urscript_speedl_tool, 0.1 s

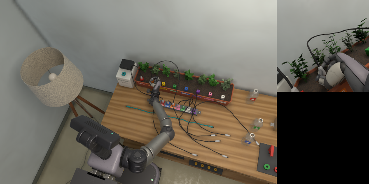R -120 1517 871, -53 16 83, 83 -7 55, 3, tips 14 27 91, 16 48 92, 6 37 53, -8 36 47. Base. Camera 2460, -13 89 45, 99 15 0

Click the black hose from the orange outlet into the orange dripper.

speedl(in_tool([-0.017, -0.003, -0.004, 0.00, 0.00, 0.00]), a=5)
rq_move(255)
set_thumb([0.000, 0.000, 0.000])
set_index([0.000, 0.000, 0.000])
set_middle([0.000, 0.000, 0.000])
set_ring([0.000, 0.000, 0.000])
set_base([0.000, 0.000, 0.00])
